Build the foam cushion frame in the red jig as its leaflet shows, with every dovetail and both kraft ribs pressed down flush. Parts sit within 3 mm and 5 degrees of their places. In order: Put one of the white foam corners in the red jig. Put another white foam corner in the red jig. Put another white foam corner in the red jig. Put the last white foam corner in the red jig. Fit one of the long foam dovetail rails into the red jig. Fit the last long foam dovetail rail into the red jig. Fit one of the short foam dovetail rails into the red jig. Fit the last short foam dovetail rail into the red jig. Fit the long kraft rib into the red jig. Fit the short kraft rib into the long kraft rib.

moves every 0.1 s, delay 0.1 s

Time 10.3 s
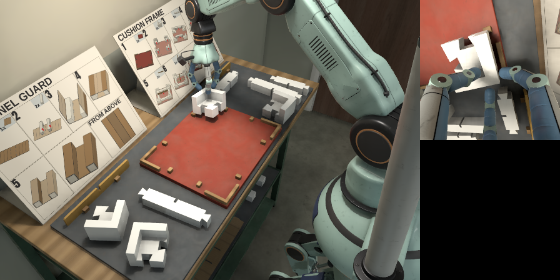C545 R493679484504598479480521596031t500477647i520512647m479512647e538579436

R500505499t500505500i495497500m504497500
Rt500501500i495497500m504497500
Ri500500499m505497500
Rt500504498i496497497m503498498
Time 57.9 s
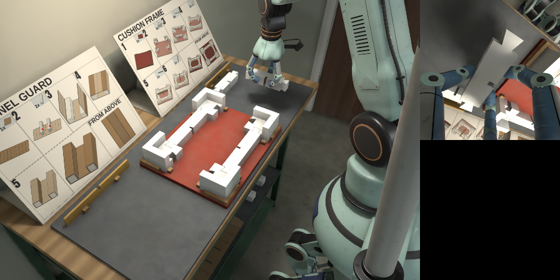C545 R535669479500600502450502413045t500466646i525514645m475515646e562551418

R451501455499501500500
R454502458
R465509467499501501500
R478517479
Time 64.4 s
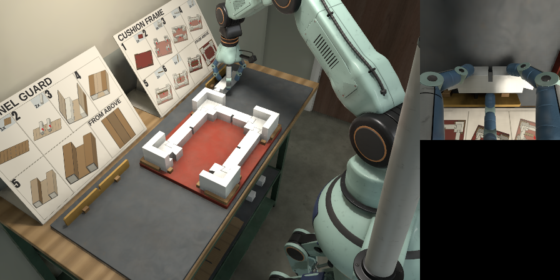C545 R512691512500600501412500452053t500466646i531518646m470517646e546583446

R500502500t500505500i496498500m500499500
Rt500499500i496498500m499500500
Ri496498500
Rt500498500i495498500
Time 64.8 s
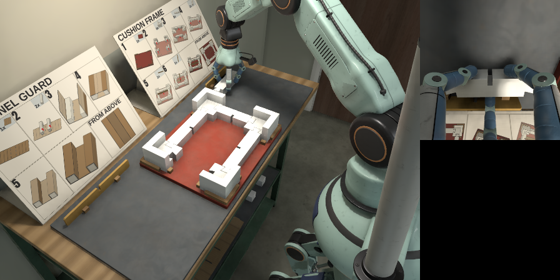C545 R512692512499600501412500452049t500469647i527516647m470517646e546583446

Ri495498500
Rt500503499i497499499m503499499
R500499500t500505499i496498498m506497499
R500491500
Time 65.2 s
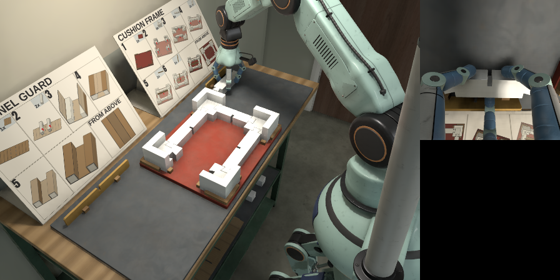C545 R512692512500600501412500452047t500468646i524514647m469517646e546583446

R500480499
R499467496500498500500
R497458489500495500500
R492459473500488500500
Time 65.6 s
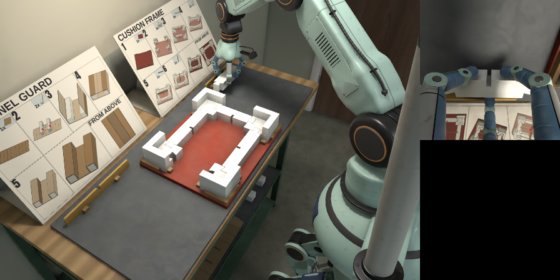C545 R512681511499600501413500450044t500471646i524512646m470517647e548576441

R488467456500480500500
R485481444500475499500
R483492438500472499500
R483499436499471499500
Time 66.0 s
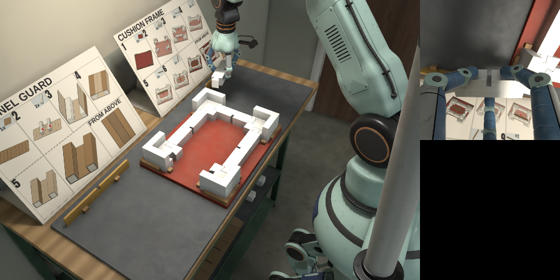C545 R506669491499600502433501426044t500471646i524512646m470516647e548562426

R483500435499471500500
R482500435499471500500
R483500436499471499500
R483500435499471499500
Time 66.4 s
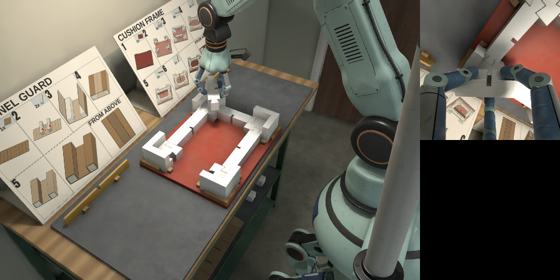C545 R498669462499600502471502404044t500471646i524512646m470516647e548554412

R482500435499471500500
R482500435499470500500
R482500436499471500500
R483500439499472500500
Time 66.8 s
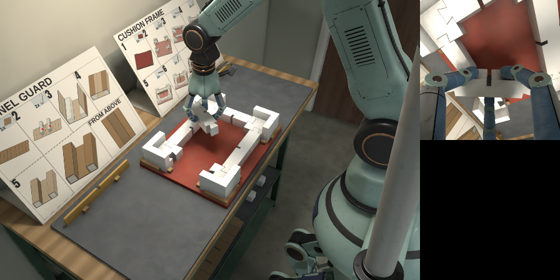C545 R490669434500600502515502401044t500472646i524512646m471516647e548550401

R485502443499474500500
R489509457499481500500
R492517474499489500500
R496522488499495500500
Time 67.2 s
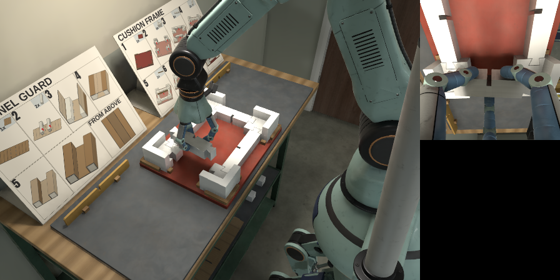C545 R484672413500600502547502412043t500472646i524512646m471516647e545551395

R498521497
R500513500
hold
hold
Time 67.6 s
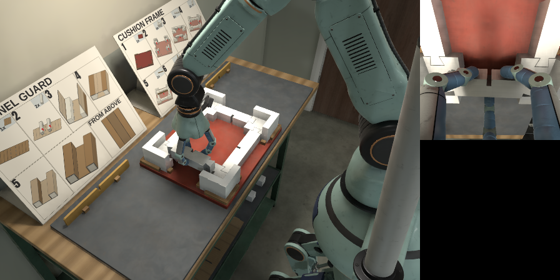C545 R484679411500600501549501413043t500472646i524512646m471516647e541553396

hold
R499502499498498502500
R499504498497497504500
R499504498
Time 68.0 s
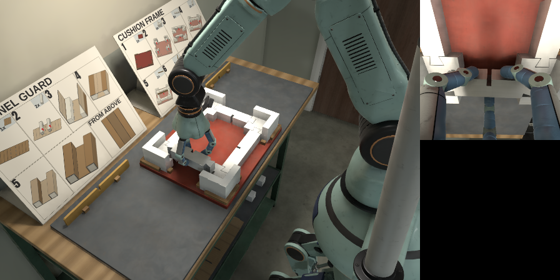C545 R483679411498600499551500414043t500472646i524512646m471516647e541553396

hold
R500502499
R500503499
R500505500
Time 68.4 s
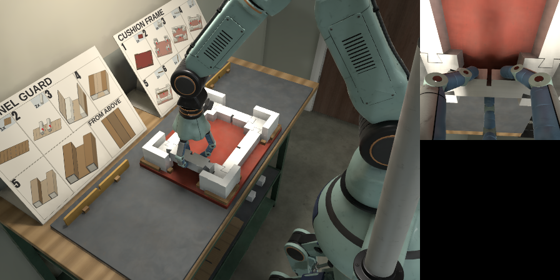C545 R483681410496600498551501414043t500472646i524512646m471516647e541553397

R500505500
R500503500
hold
hold
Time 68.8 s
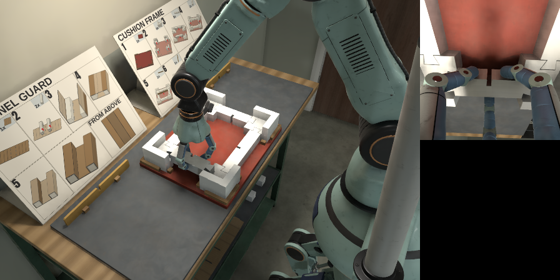C545 R483682410496600498551500414043t500472646i524512646m471516647e540554397

R500505500
R500510500
R500512500
R500512500
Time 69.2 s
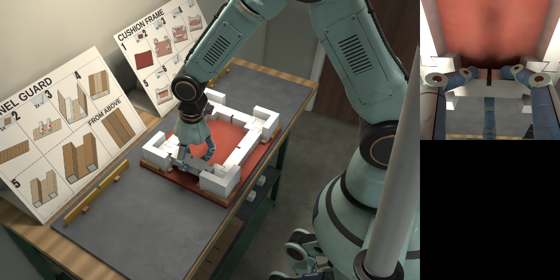C545 R483685410496600498551500414043t500472646i524512646m471516647e538556398

R500510500
R500507500
hold
hold
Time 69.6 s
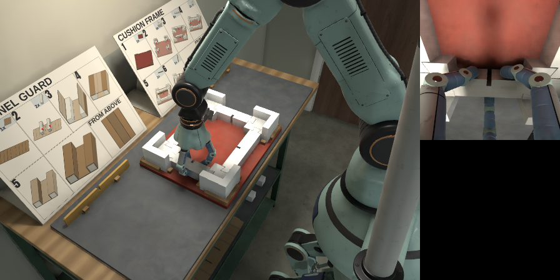C545 R483689410496600498551500414043t500472646i524512646m471516646e536557398

hold
R500501500
R500502500t500498500i500501500m503500499
Rt500493501i506505501m499502500
R500500500t500491501i509507501m497503500
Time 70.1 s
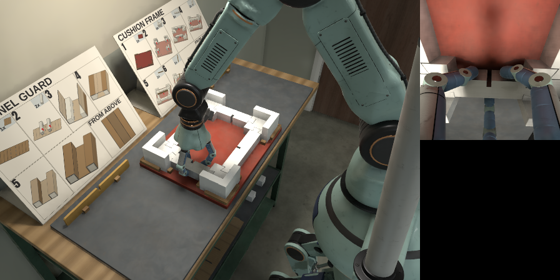C545 R483689410496600498551501414046t500469646i525513646m470516646e536557398

R499496500t500491501i510507501m496503500
R499491500t500494500i506504500
R500486500t500498500m498501500
R500484500
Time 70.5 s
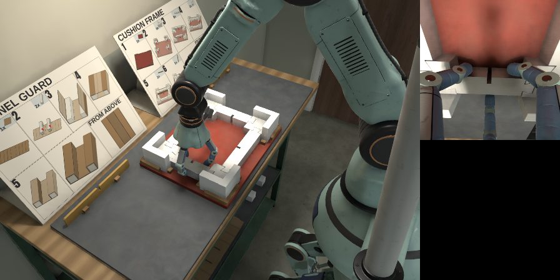C545 R483685410496600498551501414062t500461647i533519646m466519646e538555397

R500489500
hold
hold
hold
R491490497500506499500t500512500i490494500m510494500
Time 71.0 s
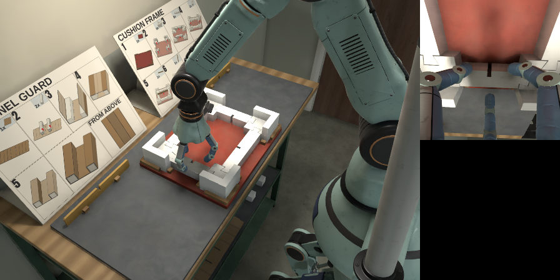C545 R483683410496600498551501414062t500461647i534520646m466519646e540554397

R480480494500515499500
R463476488500527499500t500512500i490494500m510494500
R448476484500538499500i496498500m505498500
R440485482500544499500t500504500i496498500m504498500
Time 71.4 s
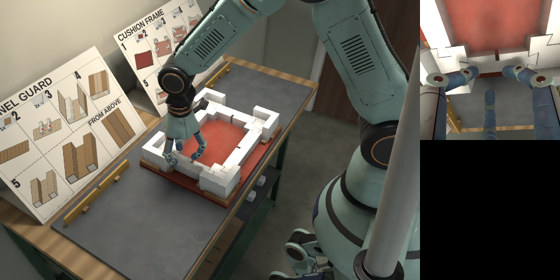C545 R471674406497600499523500403039t500474647i524514646m476514647e536556394

R437496481500546499500i499499500m502499500
R437501481500547500500t500504498i495497498m505497498
R437501481500547500500t500502499i499499499m502499499
R439501481499546500500t500504499i496498499m505497499
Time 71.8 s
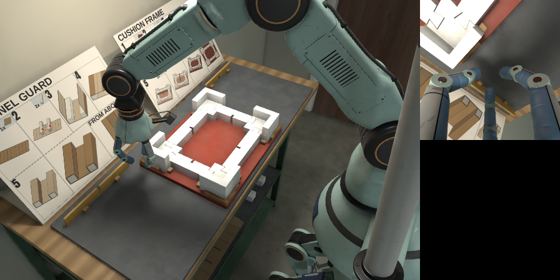C545 R444671399499600501455501411031t500478646i521512646m480512646e519571390

R443504483499543500500t500499501i500500501m500500501
R458515487499532501500t500502499i497498499m503498499
R473526492500521501500t500498501i501500501m498501501
R487528497500510501500t500498501
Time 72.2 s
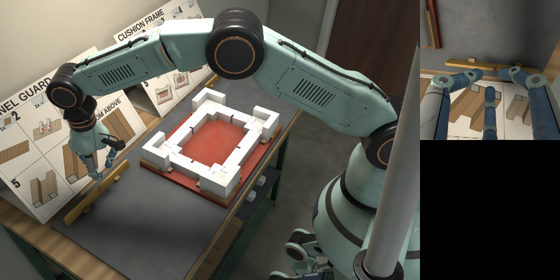C545 R423675392500600500415500448026t500479645i519511645m482510646e505591387

R496524500
R500513501
hold
hold
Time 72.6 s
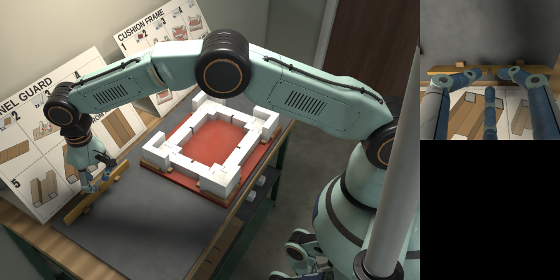C545 R420684392500600500412500452030t500477647i520511646m480511646e503595387

R500500500
R500501500t500505500i496498500m504498500
R500507500
R501513500t500506500i496498500m504498500
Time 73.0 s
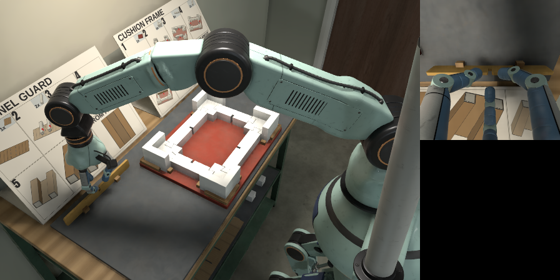C545 R421685392499600500412500452025t500480647i518510646m482510647e503595387

R500515500t500506500i496498500m504497500
R500514500t500505500i496498500m504497500
R500510500t500506500i496498500m504497500
R500505500t500506500i496498500m505498500
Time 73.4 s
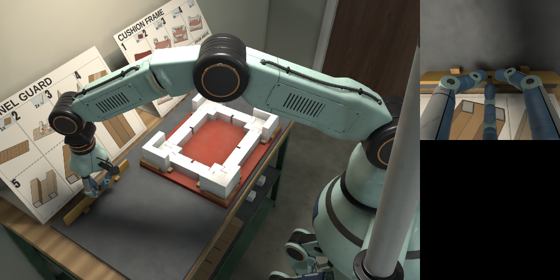C545 R420690392499600500412500452014t500487647i514508647m487507647e502598387

R500502500t500506500i496498500m505498500
Rt500506500i496498500m501500500
Rt500506499i496498500
Ri496497500
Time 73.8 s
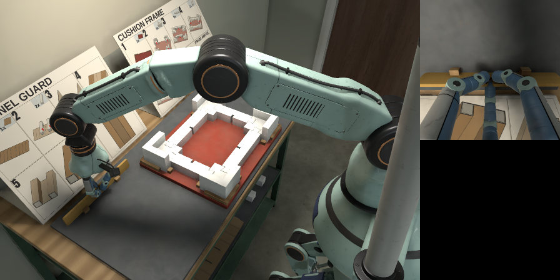C545 R421691392499600500412500452007t500492648i510506647m488507648e502598387

Ri495497500
Ri495497500
Rt500503499i497499499m502498499
R500501500t500498499i501501499m500500499
Rt500490499i508505499m496502499
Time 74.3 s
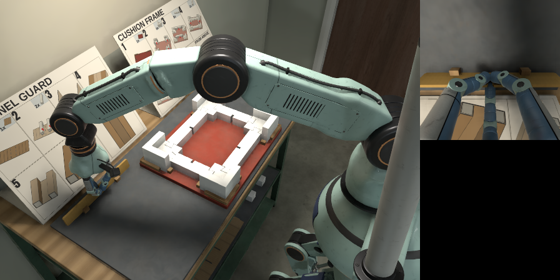C545 R421691392499600500412500452005t500492648i507504648m487508647e502598387

Rt500490498i512507499m493504499
R500500500t500487500i511507500m493504500
R500492500t500492500
R500483500m498501500
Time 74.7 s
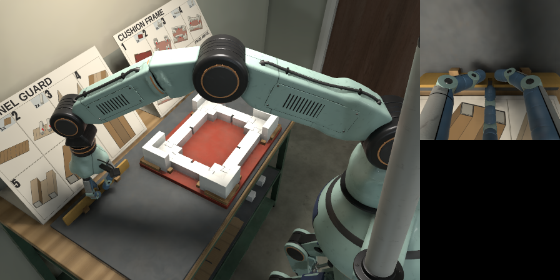C545 R421691392499600500412500452026t500480647i518510647m481511647e502597387

R500477500
R499479500
R500490500
R500502500
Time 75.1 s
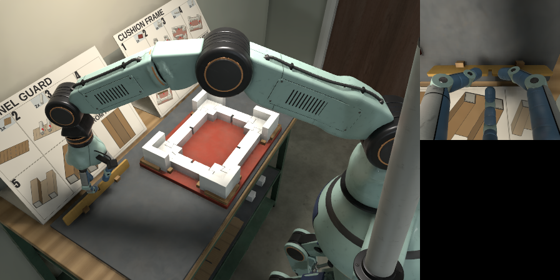C545 R421682392499600500412499452030t500477647i520512647m480512646e504594387

R500505501
hold
R500500500
hold
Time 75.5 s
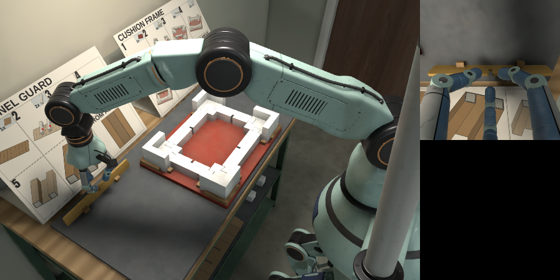C545 R421683392499600500412500452030t500477647i520512647m480512646e503595387

R499500500500500499500
R496501502497500494500
R494502503494500489500
R496503502495500492500
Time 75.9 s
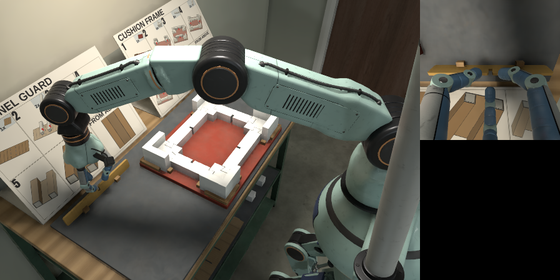C545 R419683393508600496412505452030t500477647i520512647m480512646e500606388

hold
hold
hold
R500506500t500505500i495497500m504498500
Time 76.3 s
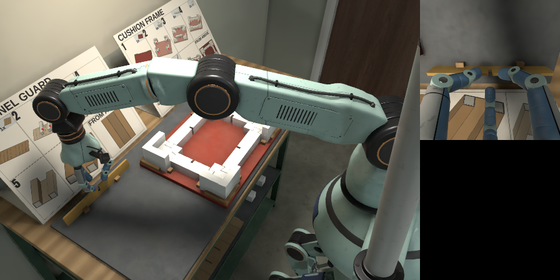C545 R419684393510599494412506452030t500477647i520512647m480512646e499609388

R501512499
R502514499t500505500m504497500
R502513499t500505500i495497500m504497500
R501510499t500505500i495497500m504497500
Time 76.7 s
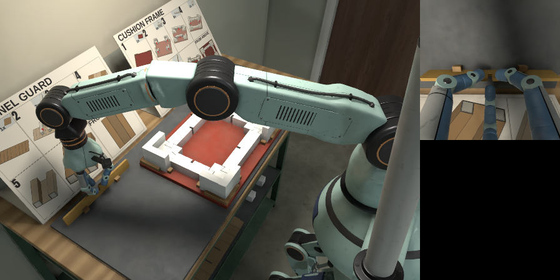C545 R420689392510599494412506452019t500483647i515509647m484509647e498610388

R500505500t500505500i495497500m504498500
R500502500t500505500i495497500m504498500
Rt500505500i495497499m504498500
Rt500506500i494497499m504497500
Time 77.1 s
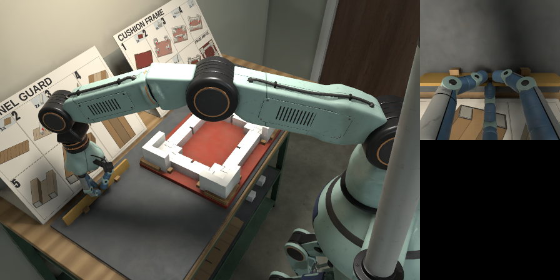C545 R420691392510599494412506452009t500488647i510505648m488507647e498610388

Rt500501499i494497499m500500499
Rt500503498i497499498m503498498
Rt500504498i496499498m505497498
R500499500i497499497m505497498
R500491500
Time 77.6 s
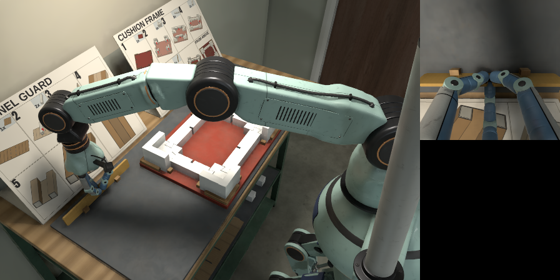C545 R420691392510599494412506452006t500490647i508504647m489506647e498610388

R501482501
R508469505
R518459510
R533456518500500501500
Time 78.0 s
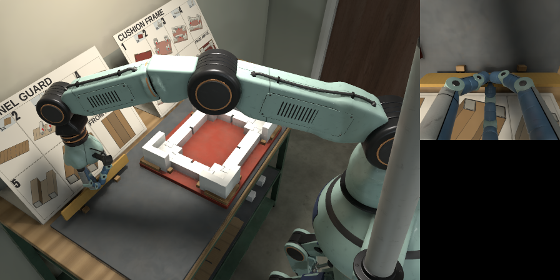C545 R422681394510599494412506452005t500491647i508503646m489507647e502598390

R546459525501500502500
R554471530502500502500
R556486530502500501500
R556495531501500501500
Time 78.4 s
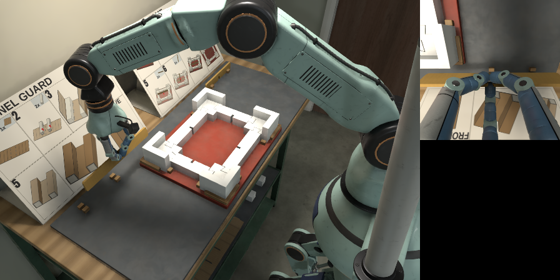C545 R443666404506600496412503452005t500491647i508503646m489507647e521570395

R556498531501500502500
R556499531502500502500
R556499531502500501500
R556500531502500501500
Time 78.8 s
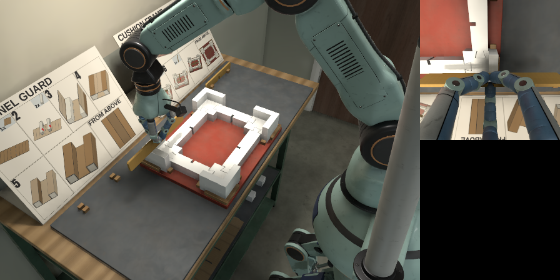C545 R468666418502600498412501452005t500491647i508503646m489507647e538555399

R555500530502500502500
R553501529
R547503526502500501500
R533515519
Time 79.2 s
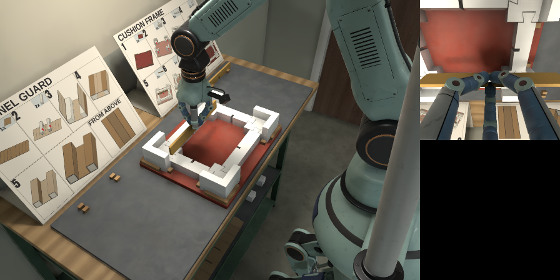C545 R491666430499600500412499452005t500491647i508503646m489507647e553548399

R519526511
R508527505
R502520501i497500500
R501511500
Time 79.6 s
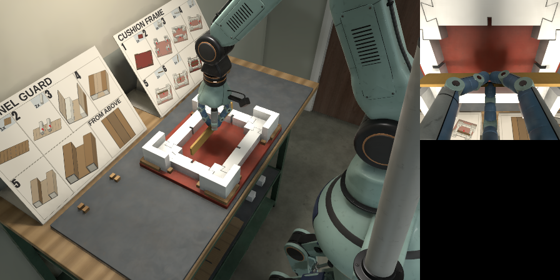C545 R499676434499600501412500452005t500491647i508503646m489507647e550550403

hold
hold
R499500500
hold
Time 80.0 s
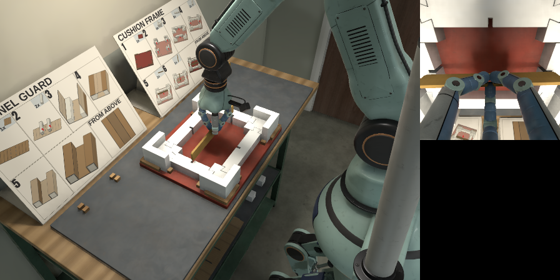C545 R499678434499600502412500452005t500491647i508503647m489507647e549551403

hold
R501503500500501503500
R501506500500502504500
R501505500
R501503500500500501500
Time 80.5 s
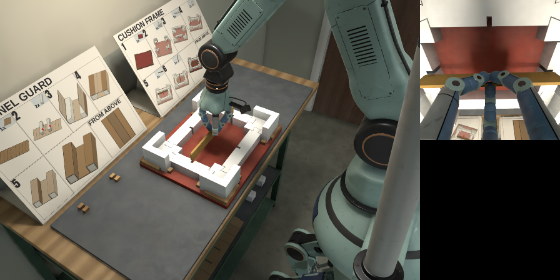C545 R499679434496600502412497453005t500491647i508503647m489507647e549551404

R500503500
R500503500
R500504500i496500498
R500504500
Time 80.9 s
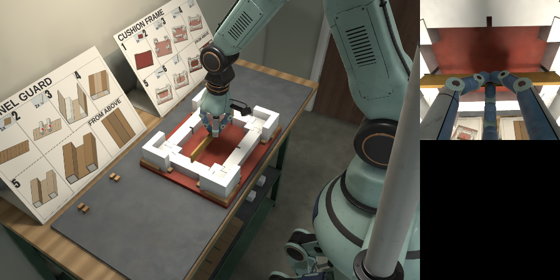C545 R499680435495600502412496453005t500491647i508503647m489507647e548551404

R500503500
hold
hold
hold
